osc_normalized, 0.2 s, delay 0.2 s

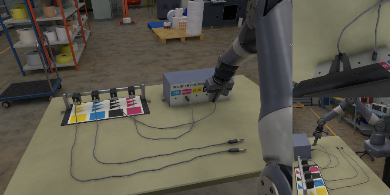R 644 -163 61, 31 0 -95, 0 100 0, 12. Base. Camera -51 247 545, 85 -11 -52, -16 -99 -5

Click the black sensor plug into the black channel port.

[0.061, 0.001, -0.001, 0.000, 0.000, 0.000, 0.99, 0.000, 0.000, 0.000]
